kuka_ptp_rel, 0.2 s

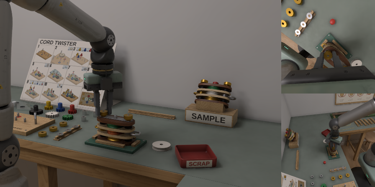R joints 2 0 -11 120 0 60 119, 400 -80 103, 0 0 -100, 75 -66 0, 26. Torso joints 361. Camera -512 -651 435, 87 42 -25, 44 -90 1

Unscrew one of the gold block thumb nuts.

PTP_REL {A1 0.06, A2 0.06, A3 0.08, A4 -0.08, A5 -0.05, A6 0.11, A7 -25.07}
GRIP(0.0)
